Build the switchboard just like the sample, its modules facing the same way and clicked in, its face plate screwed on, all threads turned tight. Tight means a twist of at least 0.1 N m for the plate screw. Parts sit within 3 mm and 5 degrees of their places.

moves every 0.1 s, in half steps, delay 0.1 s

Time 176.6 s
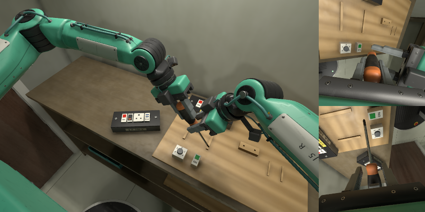C549 R522610329450582528451500413046e575560225 L519604331550581471571442460029e405554380

hold
R497498497500500500468
hold
hold
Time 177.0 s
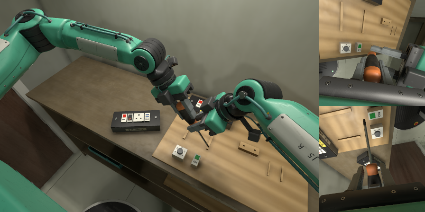C549 R522610329450582528451500413028e575560225 L519604331550581471571442460029e405554380

hold
R497498500
hold
hold
L497498497500500500527
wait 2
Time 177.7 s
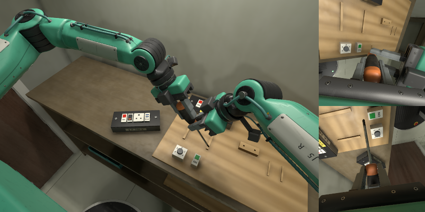C549 R522610329450582528451500413026e575560225 L519604331550581471571442460037e405554380

hold
L488482505
L472454516
L452438527
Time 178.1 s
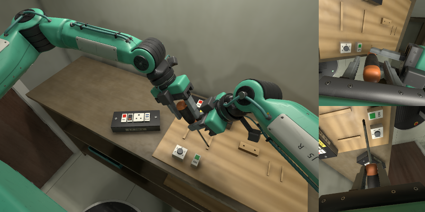C549 R522610329450582528451499413026e575560225 L519603332550581471571442460056e404554380

L434438539502500501500e438476516
R508494496503496497500 L422458550506500505503e432474514
R527490489505490491500 L415486559515498510500
R552496481510480482500 L408512564521498515500
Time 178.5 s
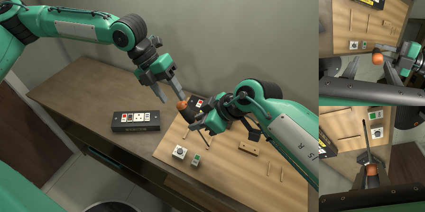C549 R522609329451582528452501412026e575560224 L506591340549583473572444459059e390548383

R578506474516468471500e497504472 L406520567526496519500
R592518470518460466500 L406522567528496520500
R594524468516456464500 L406522567528496520500e440474497
R594530468513454462500 L404522569529496521503e440474494
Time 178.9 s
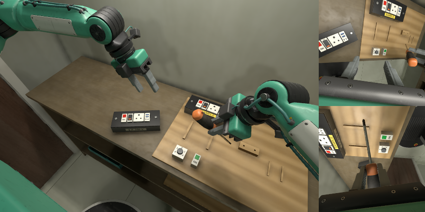C549 R538611325460588528474518405026e575562217 L486595354538592489579461453059e375544384

R592532470512454460500 L404522569529494521500e444478493
R592534470511454462500 L404524569528494520500e445486494
R592536470509452464500 L404522569528496520500e445490494
R591538468506452464500 L404520569528496520500e447492492
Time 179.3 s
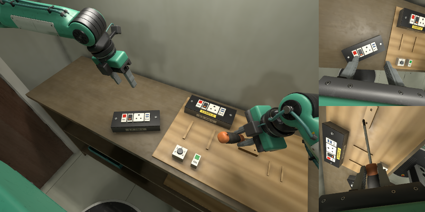C549 R559618319477594526514530406026e574566211 L465600368524597510585484450062e361539383

R588542469505452463500 L407518566529496519500e451494491
R587544470502450463500 L420514556526496516500
R585548472499450463500 L437508542518496512500
R578554474498452465500 L460504527511498509500
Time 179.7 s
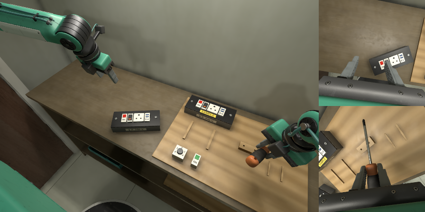C549 R580628313493597525555525420026e574569206 L446604382510595529587505451062e349538380

R570556478496452463500 L481502510
R552554484496460471500
R530546489497470479500
R512530495499482486500
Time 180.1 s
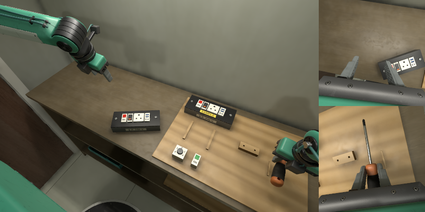C549 R595640308509597523582506443026e573572205 L441604385506594534587511452062e346538380

hold
hold
R497496500
hold
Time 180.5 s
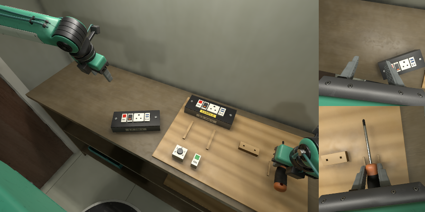C549 R597645308513596524587500450026e573573205 L441605385506594534587511452062e346538380

hold
hold
hold
L498500499
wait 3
R497512500 L496498499
R499528502501500498500
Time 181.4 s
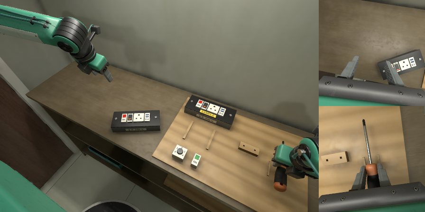C549 R597645308513596524587501450026e573573205 L441605385506594534587511452062e346538380

R499530502
R499524502
R499518502e503494515
R499512502
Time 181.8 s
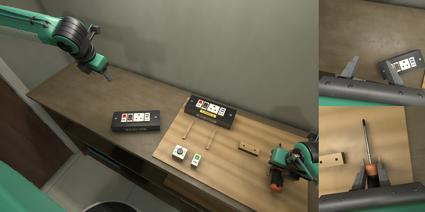C549 R597651309514596524587500450026e574574206 L441605385506594534587511452062e346538380

R499504502
hold
hold
R498498499500500500500
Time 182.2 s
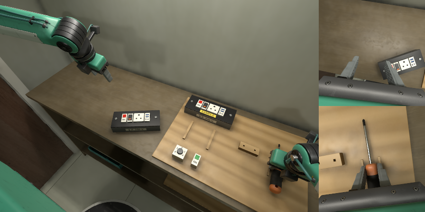C549 R598653309513596525587501450026e574573207 L441605385506594534587511452062e346538380

hold
hold
hold
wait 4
R498496499500500500518
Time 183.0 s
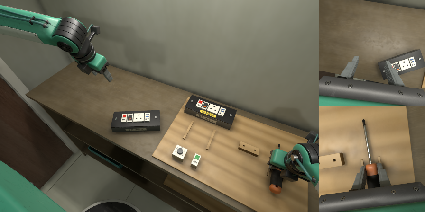C549 R598653309513596525587501450026e574573207 L441605385506594534587511452062e346538380

hold
hold
R497498500
hold
